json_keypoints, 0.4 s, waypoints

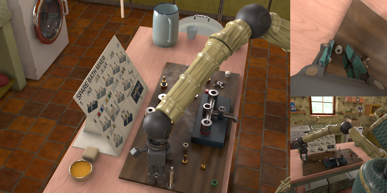R 816 224 901, 0 0 -100, 0 -100 0, 38. Base. Camera 796 1008 1925, 6 -75 -65, -100 -7 0
{"arm": {"points": [816.5, 223.8, 1021.4, 815.9, 253.0, 901.4, 815.9, 195.0, 901.3]}, "base": [0.0, 0.0, 0.000]}

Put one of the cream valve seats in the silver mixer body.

{"arm": {"points": [815.8, 223.8, 1021.4, 816.1, 234.5, 901.4, 816.1, 213.5, 901.4]}, "base": [-0.4, 0.0, 0.001]}
